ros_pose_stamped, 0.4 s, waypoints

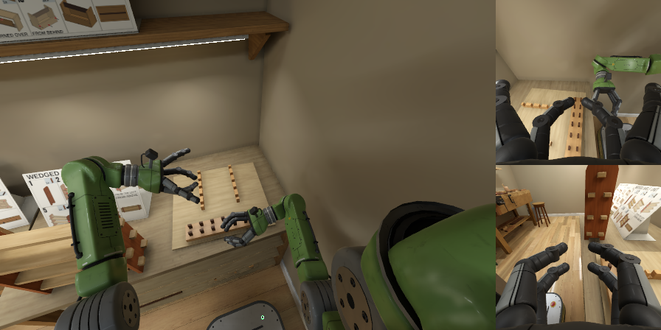R 380 -39 985, 0 97 -26, 100 0 0, 30, tips 18 -23 146, 18 23 146, -18 23 146, -18 -23 146. L 495 20 1196, 1 -91 -41, -100 -1 0, 126, tips 18 100 131, 18 -101 130, -18 -13 147, -18 13 147. Base. Head -18 48. Camera 106 -27 1645, 64 -21 -74, -31 -95 0
right_pose: {position: {x: 0.3804, y: -0.0391, z: 0.9854}, orientation: {x: -0.561, y: -0.560, z: -0.431, w: 0.432}}
right_gripper: {position: 0.0299}
right_thumb: {thumb_x: 0.0184, thumb_y: -0.0232, thumb_z: 0.1461}
right_index: {index_x: 0.0184, index_y: 0.0227, index_z: 0.1464}
right_middle: {middle_x: -0.0184, middle_y: 0.0226, middle_z: 0.1460}
right_ring: {ring_x: -0.0184, ring_y: -0.0230, ring_z: 0.1463}
left_pose: {position: {x: 0.4954, y: 0.0196, z: 1.1957}, orientation: {x: 0.596, y: -0.590, z: 0.386, w: 0.385}}
left_gripper: {position: 0.1261}
left_thumb: {thumb_x: 0.0184, thumb_y: 0.0998, thumb_z: 0.1313}
left_index: {index_x: 0.0184, index_y: -0.1006, index_z: 0.1301}
left_middle: {middle_x: -0.0184, middle_y: -0.0133, middle_z: 0.1466}
left_ring: {ring_x: -0.0184, ring_y: 0.0130, ring_z: 0.1469}
base: {forward: 0.0000, left: 0.0000, turn_left: 0.000}
head: {pan: -0.315, tilt: 0.836}

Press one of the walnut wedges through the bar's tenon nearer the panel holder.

right_pose: {position: {x: 0.3808, y: -0.0386, z: 0.9852}, orientation: {x: -0.561, y: -0.560, z: -0.430, w: 0.432}}
right_gripper: {position: 0.0296}
right_thumb: {thumb_x: 0.0183, thumb_y: -0.0237, thumb_z: 0.1460}
right_index: {index_x: 0.0184, index_y: 0.0224, index_z: 0.1463}
right_middle: {middle_x: -0.0184, middle_y: 0.0223, middle_z: 0.1459}
right_ring: {ring_x: -0.0184, ring_y: -0.0239, ring_z: 0.1460}
left_pose: {position: {x: 0.4959, y: 0.0200, z: 1.1954}, orientation: {x: 0.595, y: -0.590, z: 0.387, w: 0.385}}
left_thumb: {thumb_x: 0.0184, thumb_y: 0.1005, thumb_z: 0.1307}
left_index: {index_x: 0.0184, index_y: -0.1010, index_z: 0.1297}
left_middle: {middle_x: -0.0184, middle_y: -0.0130, middle_z: 0.1465}
left_ring: {ring_x: -0.0184, ring_y: 0.0127, ring_z: 0.1468}
base: {forward: -0.0088, left: -0.0074, turn_left: -0.076}
